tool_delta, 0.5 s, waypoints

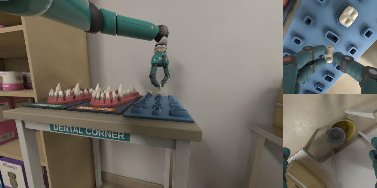R 293 -108 92, 0 100 0, -70 0 72, 126, tips 0 -75 146, 12 74 147, -12 74 147. L 92 19 478, 1 100 -1, 94 0 33, 10, tips 0 13 145, 12 -14 147, -12 -14 147. Base. Head 46 8. Camera 88, 0 14 99, 100 0 0

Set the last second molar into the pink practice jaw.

R500500500500500500500 L615445499499501389490t500496499i500503499m500502499 B500500500
